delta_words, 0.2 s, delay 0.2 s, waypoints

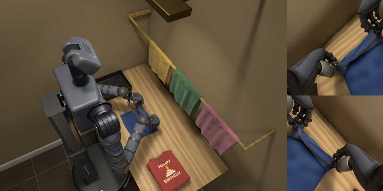R 115 1353 740, 2 100 2, 72 -3 70, 0, tips 16 44 122, 22 57 125, 4 55 125, -12 50 122, -28 52 110. L 16 1353 899, 4 100 1, -94 4 -35, 2, tips 16 -44 121, 21 -61 125, 4 -61 124, -12 -58 122, -28 -59 109. Base. Camera 2248, 3 81 59, 100 -4 0

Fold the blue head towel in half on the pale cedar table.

R left 20 down 22 near 13 tipaway 0t500510496i498490497m500497498r500500500l500501500 L left 21 down 22 near 12 tipaway 0 close 2t501494497i500506498m500502499r500499500l500499500 B500500500
